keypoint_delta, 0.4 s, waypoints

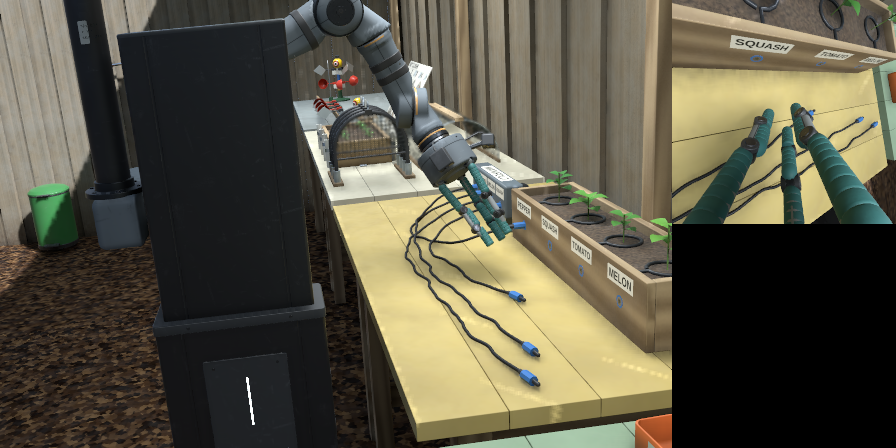R 262 435 1353, 45 77 -45, 55 -63 -54, 29. Base. Camera 526, -2 28 96, 100 9 0

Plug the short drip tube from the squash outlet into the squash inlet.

R500539460484486461462479453 B500500500
